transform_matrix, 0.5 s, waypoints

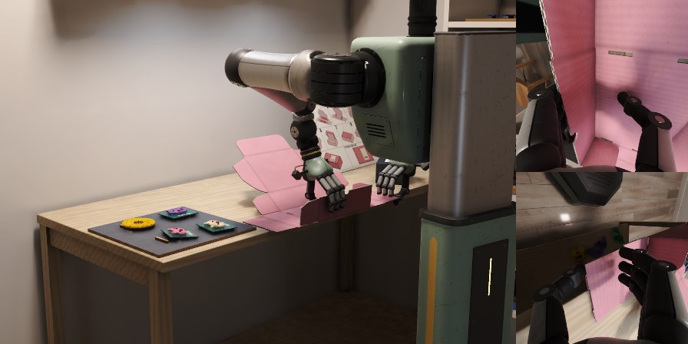R 478 -341 13, -9 57 -82, -12 81 58, 50, tips 0 -35 145, 23 33 147, 0 33 147, -23 33 147. L 435 -43 31, -30 -15 -94, 94 11 -32, 48, tips 0 33 145, 23 -33 146, 0 -33 147, -23 -33 147. Base. Camera -1130 1235 563, 81 -54 -21, -55 -83 -1
right matrix: -0.989 -0.119 -0.086 0.478 -0.147 0.809 0.569 -0.341 0.002 0.576 -0.818 0.013; gripper: 0.050; thumb: 0.000 -0.035 0.145; index: 0.023 0.033 0.147; middle: 0.000 0.033 0.147; ring: -0.023 0.033 0.147
left matrix: -0.153 0.942 -0.299 0.435 0.983 0.113 -0.145 -0.043 -0.103 -0.316 -0.943 0.031; gripper: 0.048; thumb: 0.000 0.033 0.145; index: 0.023 -0.033 0.146; middle: 0.000 -0.033 0.147; ring: -0.023 -0.033 0.147
base: 0.000 0.000 0.000

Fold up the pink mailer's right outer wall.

right matrix: -0.990 -0.118 -0.083 0.477 -0.144 0.810 0.568 -0.326 0.000 0.574 -0.819 0.020; thumb: 0.000 -0.035 0.144
left matrix: -0.154 0.935 -0.319 0.435 0.982 0.110 -0.150 -0.042 -0.105 -0.337 -0.936 0.023; gripper: 0.060; thumb: 0.000 0.047 0.147; index: 0.023 -0.031 0.146; middle: 0.000 -0.030 0.146; ring: -0.023 -0.031 0.146
